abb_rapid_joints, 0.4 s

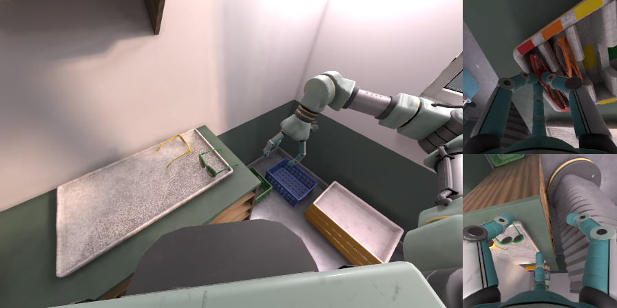R joints 89 54 -86 106 -103 97 35, 453 -213 176, -10 33 -94, -96 20 17, 95, tips 0 -56 147, 48 28 147, -48 28 147. L joints 81 116 -104 78 -108 90 -17, 68 736 72, -9 -6 -99, 64 76 -11, 5, tips 0 11 147, 8 -7 145, -7 -8 145. Torso joints 425. Base. Camera 101 -5 597, 65 -7 -75, -10 -99 0
T_ROB_R: MoveAbsJ [88.6,53.9,-86.3,106.1,-103.1,97.1,34.9], vmax, fine, tool0;
T_ROB_R: g_MoveTo 95.2;
T_ROB_R: Set_thumb [0.0,-55.7,146.9];
T_ROB_R: Set_index [48.1,28.1,146.8];
T_ROB_R: Set_middle [-48.1,27.6,146.5];
T_ROB_L: MoveAbsJ [81.3,116.2,-104.2,78.2,-108.4,90.0,-16.7], vmax, fine, tool0;
T_ROB_L: g_MoveTo 5.0;
T_ROB_L: Set_thumb [0.0,10.8,146.6];
T_ROB_L: Set_index [7.9,-6.6,144.9];
T_ROB_L: Set_middle [-6.9,-7.7,144.7];
Set_torso [425.1];
Set_base [0.0,0.0,0.0];

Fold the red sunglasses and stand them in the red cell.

T_ROB_R: g_MoveTo 95.6;
T_ROB_R: Set_index [48.4,28.3,146.8];
T_ROB_R: Set_middle [-48.2,27.6,146.4];
T_ROB_L: MoveAbsJ [81.4,116.1,-104.4,78.0,-108.4,89.9,-16.6], vmax, fine, tool0;
T_ROB_L: g_MoveTo 21.8;
T_ROB_L: Set_thumb [0.0,20.2,146.5];
T_ROB_L: Set_index [15.2,-9.4,145.5];
T_ROB_L: Set_middle [-16.5,-10.5,145.9];
Set_base [0.0,-0.1,0.0];
